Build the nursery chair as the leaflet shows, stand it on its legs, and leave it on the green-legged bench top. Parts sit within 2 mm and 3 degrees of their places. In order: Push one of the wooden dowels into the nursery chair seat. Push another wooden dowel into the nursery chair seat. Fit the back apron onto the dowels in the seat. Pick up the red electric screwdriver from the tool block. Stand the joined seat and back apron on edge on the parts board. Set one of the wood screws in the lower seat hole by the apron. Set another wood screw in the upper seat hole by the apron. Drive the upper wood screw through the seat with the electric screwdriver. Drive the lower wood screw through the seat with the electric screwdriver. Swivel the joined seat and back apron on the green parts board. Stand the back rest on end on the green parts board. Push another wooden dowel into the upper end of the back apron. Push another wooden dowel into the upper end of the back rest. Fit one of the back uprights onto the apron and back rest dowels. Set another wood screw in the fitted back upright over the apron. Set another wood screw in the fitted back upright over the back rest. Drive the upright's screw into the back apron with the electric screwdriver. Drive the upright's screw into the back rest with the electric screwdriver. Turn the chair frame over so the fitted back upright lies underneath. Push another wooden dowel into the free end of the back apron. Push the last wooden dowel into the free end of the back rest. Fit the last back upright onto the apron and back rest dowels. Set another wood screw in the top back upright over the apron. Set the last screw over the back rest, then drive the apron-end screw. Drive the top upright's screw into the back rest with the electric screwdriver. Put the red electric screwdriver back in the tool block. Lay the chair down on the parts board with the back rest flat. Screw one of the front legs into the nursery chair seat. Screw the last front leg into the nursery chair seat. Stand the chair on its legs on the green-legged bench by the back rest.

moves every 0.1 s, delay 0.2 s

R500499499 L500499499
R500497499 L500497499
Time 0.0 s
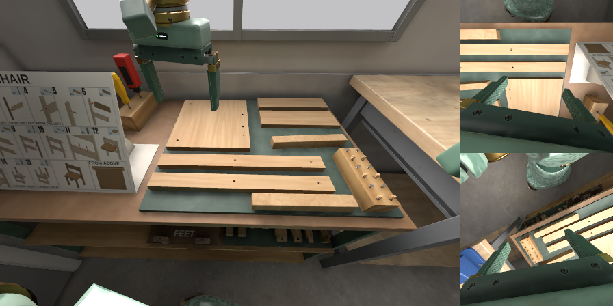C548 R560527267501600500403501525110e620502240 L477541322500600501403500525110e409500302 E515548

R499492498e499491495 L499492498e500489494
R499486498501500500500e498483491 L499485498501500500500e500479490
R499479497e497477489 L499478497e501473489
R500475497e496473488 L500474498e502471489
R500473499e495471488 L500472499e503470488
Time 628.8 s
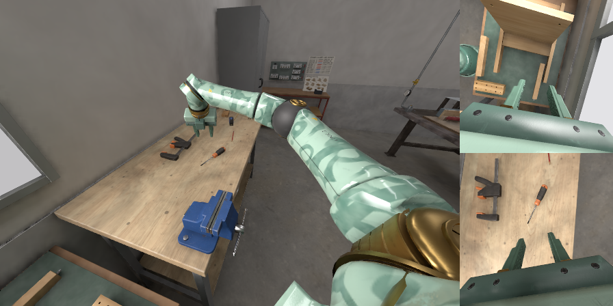C533 R472575396499590544600500502046e538534342 L351563256491597476405498530046e379518202 E463533

R500520501e503514504 L500520500e496519499
R501515499e503513504 L501515498e497517499
Le499509499
R501499498
hold
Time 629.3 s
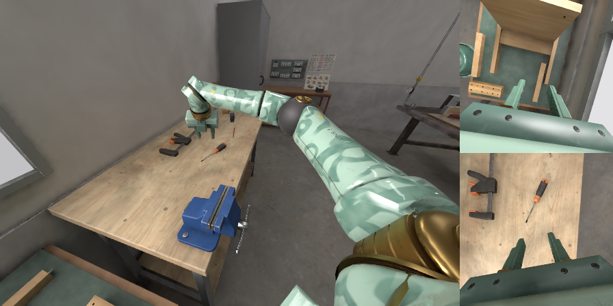C533 R474575394499590543600500502046e541531341 L353563253491597475405498530046e379517198 E463533

hold
hold
L500500500 E501500
E512501
E534503
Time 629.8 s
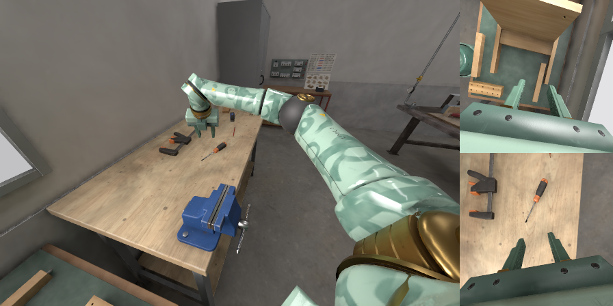C533 R474574393499590543600500502046e542531341 L354562253491597476405498530046e379517198 E463533

E565506
E596509
E624511
E646513
E660515
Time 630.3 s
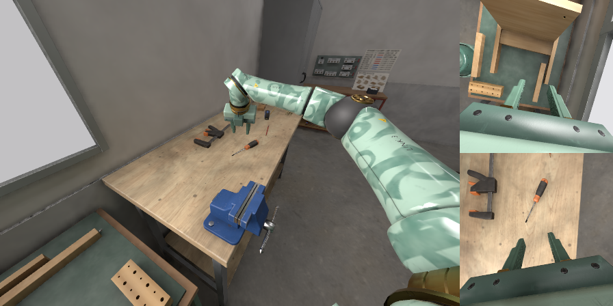C535 R520573394511590542597500474046e571531325 L366562293484597479417498555046e375517232 E479535

E666516
E663515
E652514
E633512
E606510
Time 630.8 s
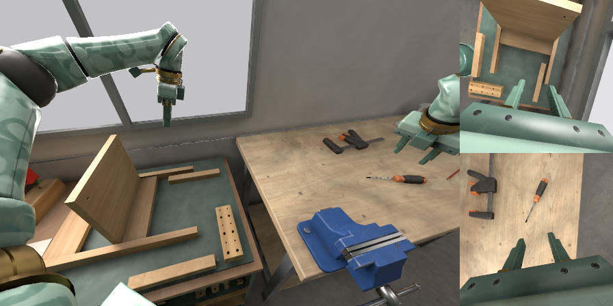C539 R637572325539590520546500411046e619529242 L458560372474597498485498599046e419515324 E527539

E574507
hold
hold
hold
hold
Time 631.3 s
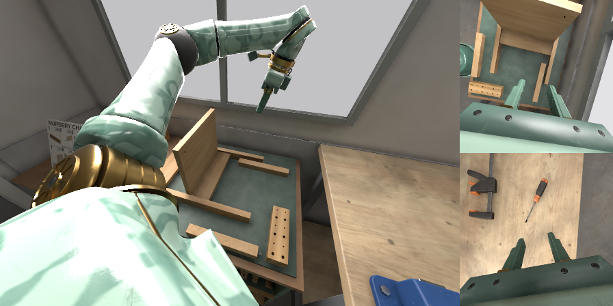C541 R665571254543590500501500400046e612528187 L527559376476597510531498595046e471514351 E554542

hold
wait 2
L504516501500500499500
L509534502499500498500
L513547504499500498500
L515551504499500498500
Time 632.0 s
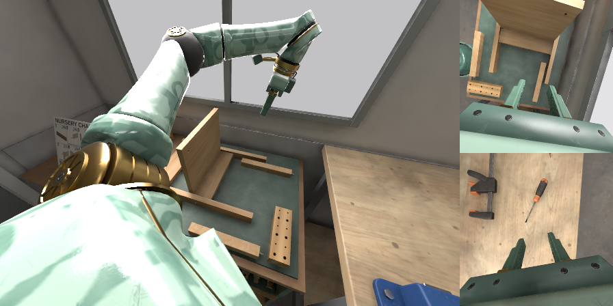C541 R666571252543590500499500400046e612528186 L530564376477597510532498595046e473515352 E554542

L516553504499500497500
L516554504499500497500
L515554504499500497500
L515555504499500497500
L516554504499500496500
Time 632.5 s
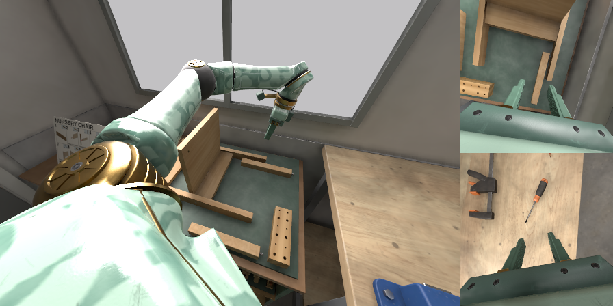C541 R666571252543590500499500400046e612528185 L537591378480598507532499595046e479531354 E554542

L516554504499500496500
L516554503
L516553504500500497500
L514546504500500497500
L511537503500500497500
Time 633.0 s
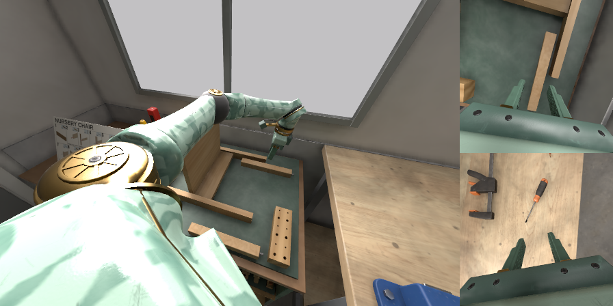C541 R666571251544590500499500400046e612528185 L545620380484599505532500595046e488548352 E554542

L507523501
L504511501
hold
hold
hold
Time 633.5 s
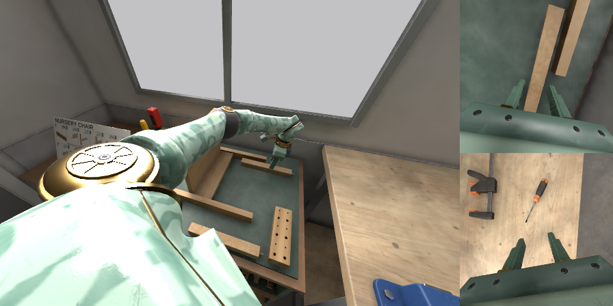C541 R666571251543590500499500400046e612528185 L550634381487599505532499595046e495558348 E554542

hold
hold
L499499500
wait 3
L500508501501501500500
L501516502
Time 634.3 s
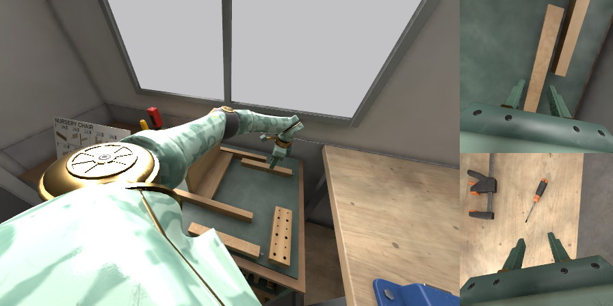C541 R666571252543590500499500400046e612528185 L549634382487599505532499595046e495558348 E554542

L501520502501501499500
L500518501
L499518500
L500517499
L500511499
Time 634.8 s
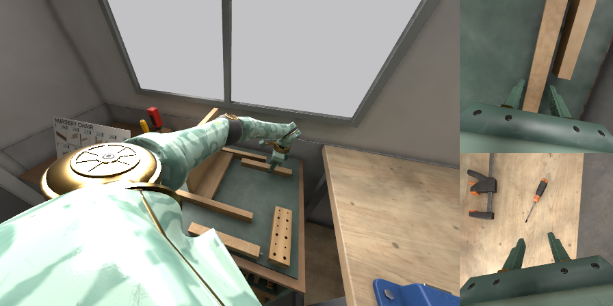C541 R666571252543590500499500400046e612528185 L550642382488599507533498594046e497562345 E554542

hold
hold
L499499500500500500460
L499499500500500500460
L500499500500500500468
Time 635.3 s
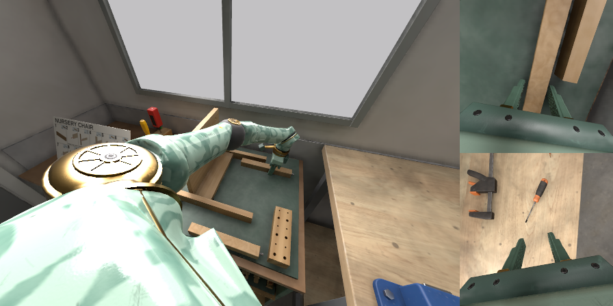C541 R666571252543590500499500400046e612528185 L550646382488599507533498594043e499565343 E554542

hold
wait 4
L499486500
L499472500
L499464500
L497463498
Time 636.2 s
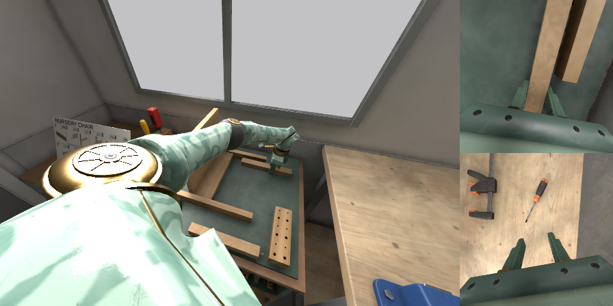C541 R665571251543590500499500400046e612528185 L550644382488599507533498594032e498564344 E554542

L492461495
L486460490500500501500
L478458485
L472456481
L469455479
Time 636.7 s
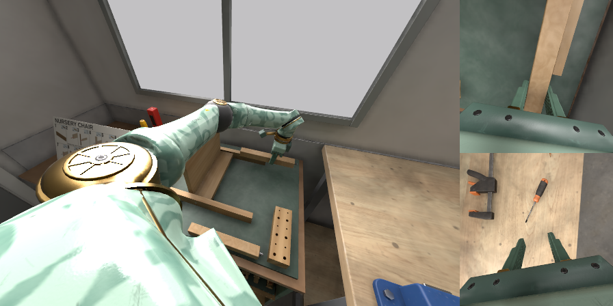C541 R666571251543590500499500400046e612528185 L547625380488599507533497594032e488552351 E554542

L469455479
L469456479
L469456478
L469455478
L470455479500500501500
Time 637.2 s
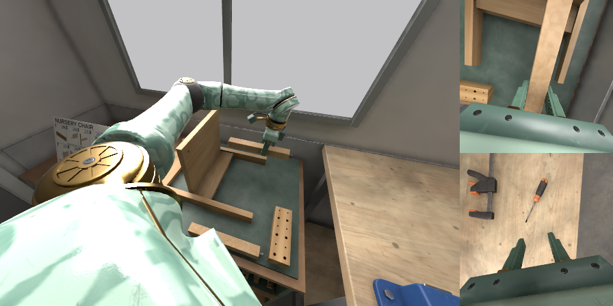C541 R666571251543590500499500400046e612528185 L532602370488599507533497594032e468540356 E554542

L470455479
L470456479
L473460481
L477466484
L486480490
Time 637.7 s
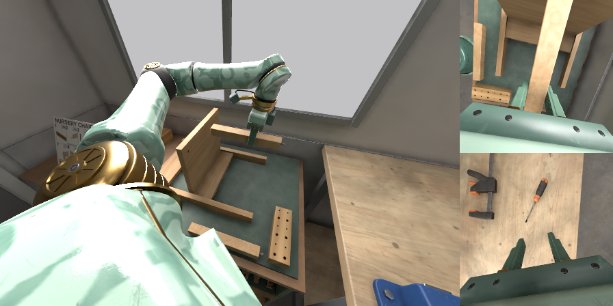C541 R666571251543590500499500400046e612528185 L517580359488599508533497594032e452532355 E554542

L495492496
hold
hold
hold
B500500505
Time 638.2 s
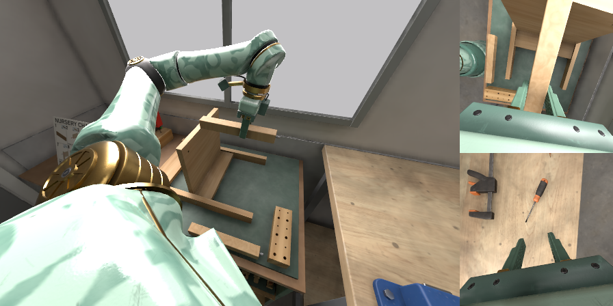C541 R666571251543590500499500400046e612528185 L511571355488599507533498594032e447529354 E554542

B500501513
B500501523
B499502532
B499502542
B499502550
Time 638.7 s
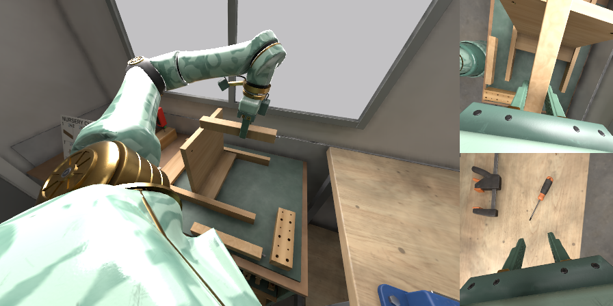C541 R666571251543590500499500400046e612528186 L511571355487599507533498594032e447529354 E554542

B499502558
B499503565
B499504571
R499499500 B498504576
B498504580
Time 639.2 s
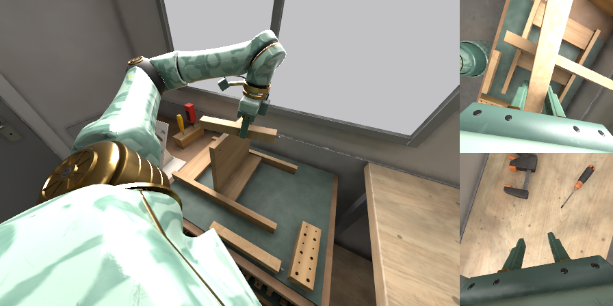C541 R665571252543590500499500400046e611528186 L511571355487599507533498594032e447529354 E554542

B498504582
B499504584
B499504585
B498504584
B498504581
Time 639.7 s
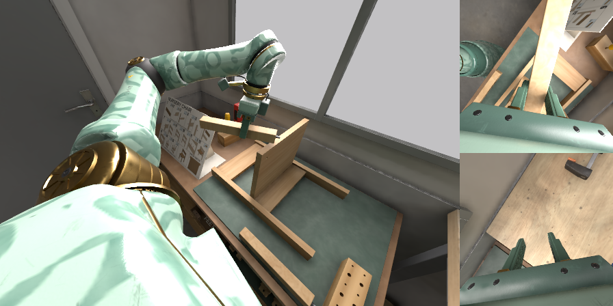C541 R666571251543590500499500400046e612528186 L511571355488599507533498594032e447529354 E554542

B498504578
B499503574
L500499499 B499503569
B499503563
B499503556
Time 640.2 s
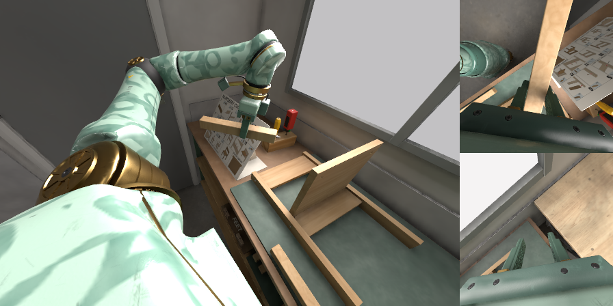C541 R666571251543590500499500400046e612528185 L511571355488599507533498594032e447529353 E554542

B499502548
B499502539
B499502530
B500501520
B500500510
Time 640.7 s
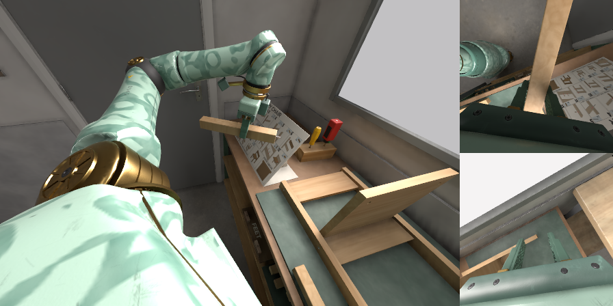C541 R666571251543590500499500400046e612528185 L511571355488599507533498594032e447529353 E554542

hold
hold
hold
hold
E497500
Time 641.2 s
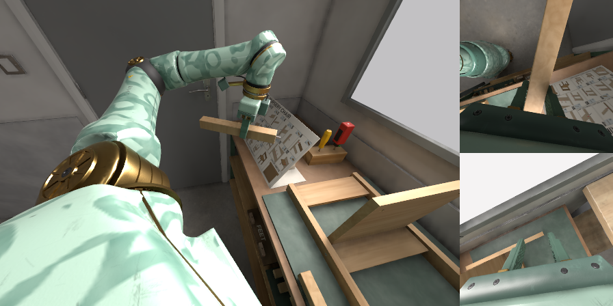C541 R666571251543590500499500400046e612528186 L511571355488599507533498594032e447529354 E554542

E480498
E450495
E415491
E385488
E367486
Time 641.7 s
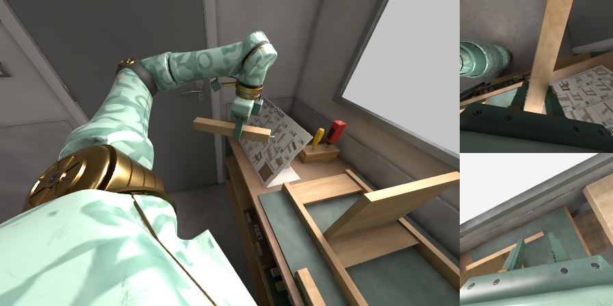C541 R664571263543590503506500400046e614528193 L502571355487599506527498596032e439529350 E550541

E366486
E381487
E410490
hold
hold
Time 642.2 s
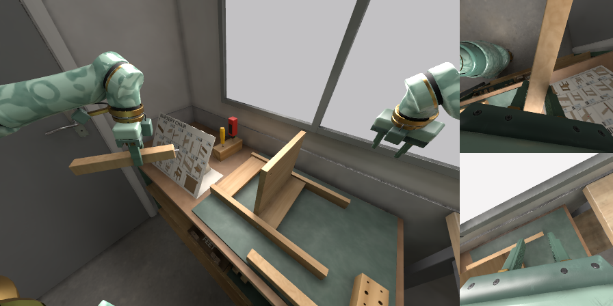C537 R612573353533590528564500424046e614530268 L427572331486599497464498593032e379531289 E514538

hold
hold
hold
hold
hold
R498499498503495501510 L506498501499506499500
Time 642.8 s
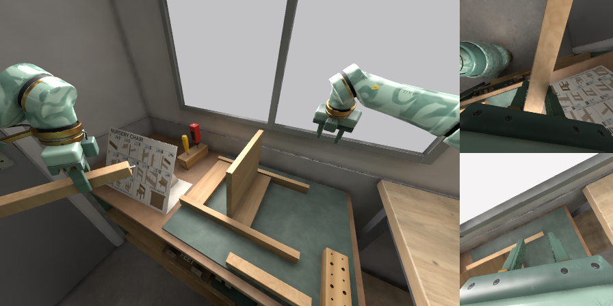C536 R587573371527590534577500437046e605530288 L410573316487599495447498585032e370531265 E503536

R495498497507490503500 L512498503499513499500
R492497495511484504500 L519498505499520498500
R489496494514480505500 L523497507498525497500
R486496493515477506500 L526497508497527497500
R486495493516477506500 L527497508498528497500
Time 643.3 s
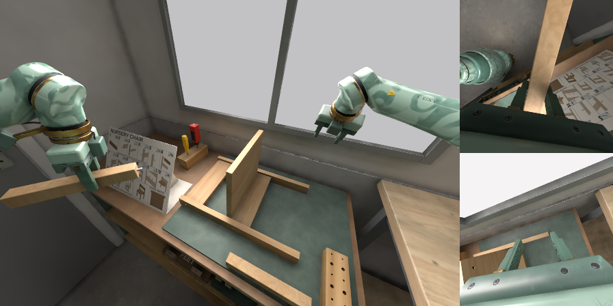C536 R584572370517586547587510451056e611533283 L415572318488599496467500594032e372530268 E503536

R486495492516477506500 L527497508498529497500
R485495491516476506500 L526496508498529497500
R484494491516476506500 L526497508497528497500
R485494491516476507500 L526497507497528496500
R485494490516476507500 L526497508498529496500
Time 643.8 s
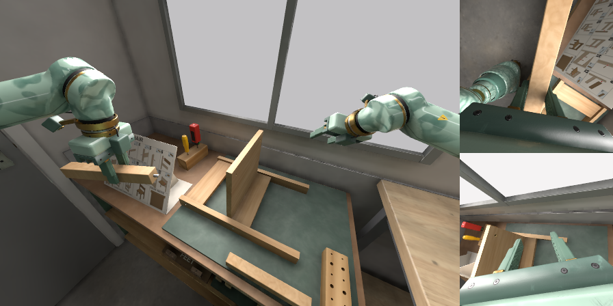C536 R576570366483570570596528496056e625543269 L429571323491600497519505598032e379527278 E503536

R484494488516475507500 L526497508498529497500
R484494487516475506500 L527497508498529497500
R485494488516476506500 L527497508499528497500
R485494488516476507500 L526497508500528497500
R485494487516476507500 L526497508500529497500
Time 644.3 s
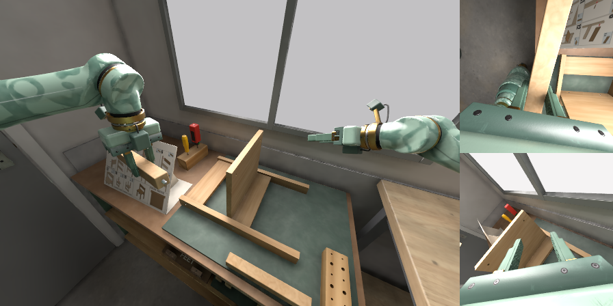C536 R568567360445546570583532545056e631550258 L443570327495600496566507575032e387524286 E503536

R485493485517476507500 L526497508500529497500
R485493484517476507500 L526497508500529497500
R486493484517476507500 L527497508500529496500
R486493484517476507500 L527497508500528496500
R487493484517476506500 L526497508500528497500
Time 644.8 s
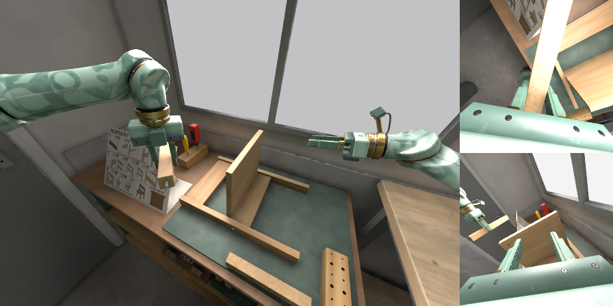C536 R561564352415520549553523582056e629561256 L457569332498600497595503531032e397522293 E503536

R488494484515478506500 L526497509501529497500
R491496487512483505500 L526497508501529497500
R493497490509487503500 L526497508501529497500
R496498493505492501500 L527497508501529497500
R498499496502496501500 L527497508501529497500
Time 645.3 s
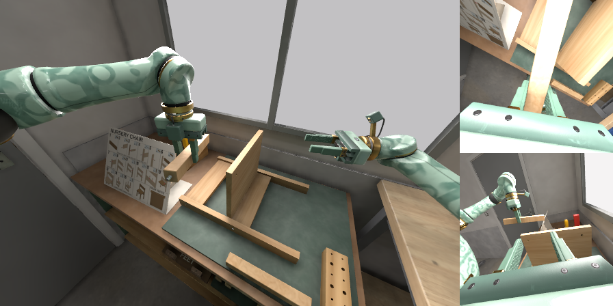C536 R555562345402501517517503598056e622569264 L471568336502600497598497478032e408520299 E503536

R499500498501499500500 L526497508502528497500
L526496508502528497500
L526496508503529497500
L527497508503529496500
L527497508503529496500
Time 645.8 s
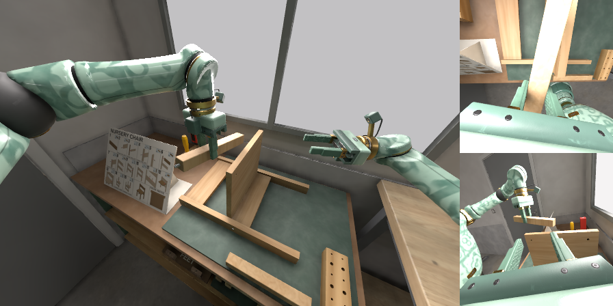C536 R554561344401500512512500599056e621569266 L485567341505600497573494432032e421518303 E503536

L526497508503529497500
L526496508503529497500
L527496507503528497500
L526497508503528497500
L525498507502527497500
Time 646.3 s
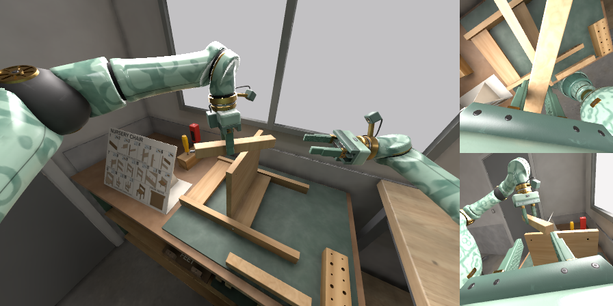C536 R554561344401500512512500599056e621569266 L499566346510600499528496404032e434518305 E503536

L520498506502522498500
L514498504502515498500
L507497502501508499500
L503498500501504499500
hold
